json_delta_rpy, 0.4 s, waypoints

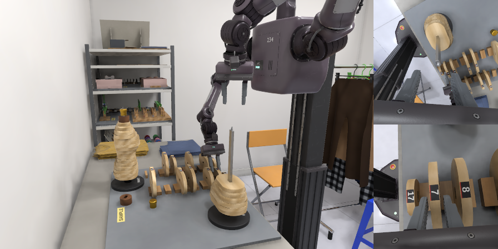R 267 -155 85, 2 49 -87, 100 -5 -1, 24. L 349 162 468, -13 -20 -97, 84 -55 0, 49. Base. Camera 736 898 580, -28 -93 -23, -96 29 0

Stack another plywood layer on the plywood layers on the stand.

{"right": {"position": {"x": 0.2, "y": -0.1, "z": 0.1}, "grip": 0.00}}
